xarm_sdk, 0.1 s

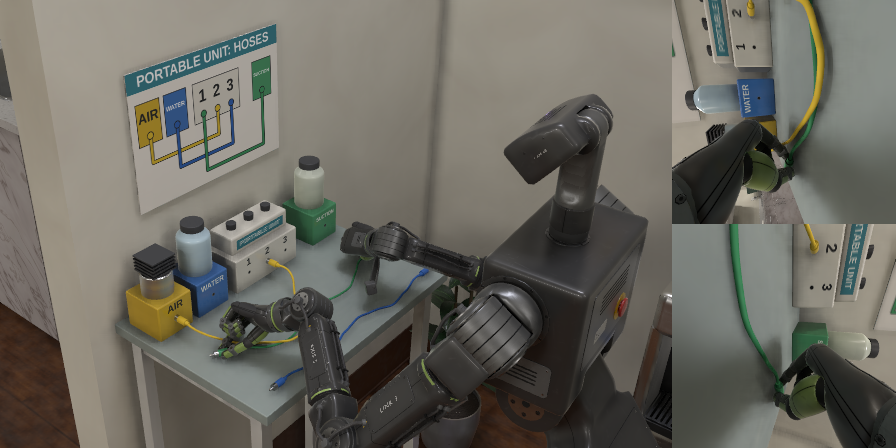R 575 -257 862, 19 -73 -66, 98 21 4, 1, tips 14 35 124, 16 57 126, 7 44 67, -10 40 60, -21 40 54. L 593 206 864, 39 65 -65, -88 48 -4, 0, tips 14 -37 125, 18 -59 127, 7 -44 68, -10 -40 60, -21 -39 54. Base. Camera -345 1144 1935, 50 -70 -51, -81 -59 1
right.set_servo_cartesian([575.0, -256.5, 862.2, 176.3, 48.7, 99.3])
right.set_gripper_position(9)
right.move_thumb(14.1, 34.5, 124.0)
right.move_index(15.7, 57.5, 126.3)
right.move_middle(6.6, 43.5, 67.4)
right.move_ring(-9.6, 39.8, 59.5)
right.move_little(-21.0, 39.9, 54.1)
left.set_servo_cartesian([592.7, 206.3, 864.3, -176.4, 49.3, -116.1])
left.set_gripper_position(0)
left.move_thumb(14.1, -36.5, 124.7)
left.move_index(17.7, -59.2, 127.0)
left.move_middle(6.6, -43.5, 67.6)
left.move_ring(-9.6, -40.1, 60.2)
left.move_little(-21.0, -39.3, 54.4)
base.move(0.0, 0.0, 0.0)

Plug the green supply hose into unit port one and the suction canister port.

right.set_servo_cartesian([574.7, -257.3, 864.0, 177.1, 48.6, 99.9])
right.set_gripper_position(0)
right.move_thumb(17.6, 56.5, 115.5)
right.move_index(20.7, 32.0, 115.2)
right.move_middle(6.6, 43.5, 64.4)
right.move_ring(-9.7, 40.8, 58.0)
right.move_little(-20.8, 40.1, 52.5)
left.set_servo_cartesian([591.4, 206.1, 862.0, -177.6, 49.0, -117.0])
left.move_thumb(17.6, -61.0, 114.7)
left.move_index(20.7, -31.6, 114.5)
left.move_middle(6.6, -43.5, 65.2)
left.move_ring(-9.6, -40.3, 58.0)
left.move_little(-20.8, -40.0, 52.8)
